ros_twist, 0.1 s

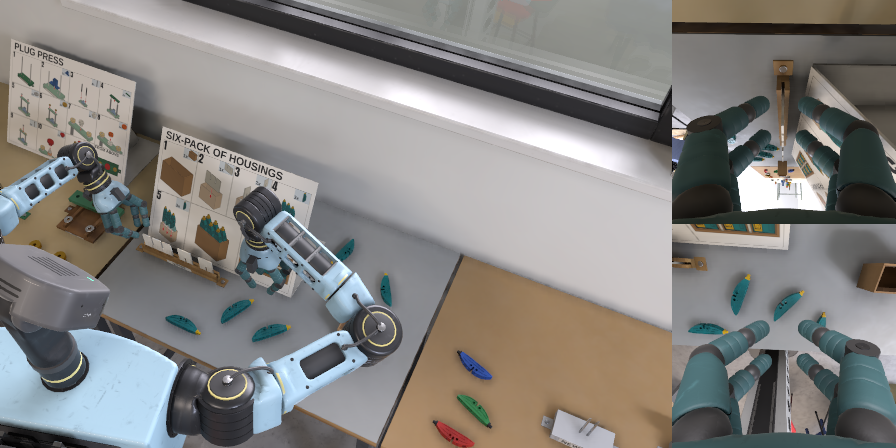R 418 -199 200, 0 0 -100, -21 -98 0, 25, tips 19 -20 131, 19 20 131, -19 21 131, -19 -21 131. L 589 181 80, -14 -48 -87, 96 -27 0, 25, tips 19 20 131, 19 -21 131, -19 -21 131, -19 20 131. Base. Camera -307 -453 1290, 63 9 -77, 17 -99 2

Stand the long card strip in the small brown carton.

right_twist: {linear: {x: 0.113, y: 0.168, z: -0.089}, angular: {x: 0.01, y: 0.03, z: 1.49}}
right_gripper: {position: 0.025}
right_thumb: {thumb_x: 0.000, thumb_y: 0.000, thumb_z: 0.000}
right_index: {index_x: 0.000, index_y: 0.000, index_z: 0.000}
right_middle: {middle_x: 0.000, middle_y: 0.000, middle_z: 0.000}
right_ring: {ring_x: 0.000, ring_y: 0.000, ring_z: 0.000}
left_twist: {linear: {x: 0.004, y: 0.003, z: -0.003}, angular: {x: 0.00, y: 0.00, z: 0.00}}
left_gripper: {position: 0.025}
left_thumb: {thumb_x: 0.000, thumb_y: 0.000, thumb_z: 0.000}
left_index: {index_x: 0.000, index_y: 0.000, index_z: 0.000}
left_middle: {middle_x: 0.000, middle_y: 0.000, middle_z: 0.000}
left_ring: {ring_x: 0.000, ring_y: 0.000, ring_z: 0.000}
cmd_vel: {linear: {x: 0.000, y: 0.000}, angular: {z: 0.00}}
